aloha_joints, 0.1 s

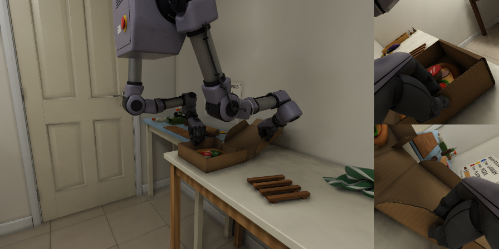R joints 21 -5 76 46 -78 -103, 563 -80 87, 40 22 -89, -10 98 19, 0, tips 13 39 123, 21 50 124, 5 51 125, -11 53 121, -30 57 109. L joints -11 1 109 53 -103 -83, 276 121 53, -11 -23 -97, 8 97 -24, 0, tips 23 -43 123, 21 -54 125, 5 -51 126, -11 -50 121, -28 -49 110. Torso joints 571. Base. Camera -251 -736 370, 48 85 -22, 87 -49 2
[-0.194, 0.016, 1.907, 0.924, -1.790, -1.448, 0.00, 0.023, -0.043, 0.123, 0.021, -0.054, 0.125, 0.005, -0.051, 0.126, -0.011, -0.050, 0.121, -0.028, -0.049, 0.110, 0.368, -0.087, 1.330, 0.797, -1.370, -1.794, 0.00, 0.013, 0.039, 0.123, 0.021, 0.050, 0.124, 0.005, 0.051, 0.125, -0.011, 0.053, 0.121, -0.030, 0.057, 0.109, 0.571, 0.000, 0.000, 0.000]

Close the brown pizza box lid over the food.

[-0.189, 0.019, 1.906, 0.927, -1.784, -1.439, 0.00, 0.025, -0.078, 0.102, 0.020, -0.037, 0.117, 0.005, -0.039, 0.118, -0.010, -0.040, 0.115, -0.023, -0.044, 0.107, 0.284, -0.081, 1.500, 0.827, -1.410, -1.818, 0.00, 0.021, 0.077, 0.101, 0.019, 0.031, 0.114, 0.005, 0.039, 0.118, -0.012, 0.049, 0.119, -0.031, 0.056, 0.108, 0.571, 0.000, 0.000, 0.000]
